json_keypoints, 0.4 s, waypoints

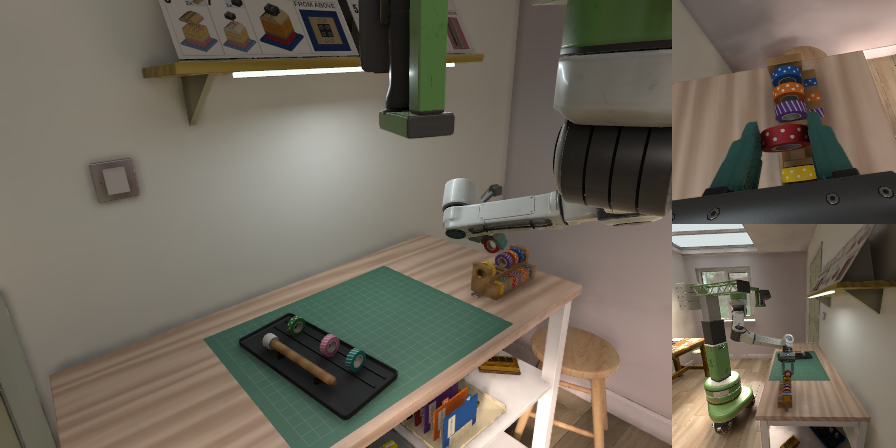R 925 -235 138, 32 -63 -70, -89 -45 0, 45. Base. Camera -29 368 582, 93 -17 -33, -20 -98 -5
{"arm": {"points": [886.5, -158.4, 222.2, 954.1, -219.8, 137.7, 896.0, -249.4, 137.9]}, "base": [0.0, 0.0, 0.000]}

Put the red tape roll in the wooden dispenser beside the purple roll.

{"arm": {"points": [893.5, -183.3, 211.6, 958.6, -246.8, 127.7, 904.5, -273.2, 127.4]}, "base": [0.1, -0.1, 0.000]}
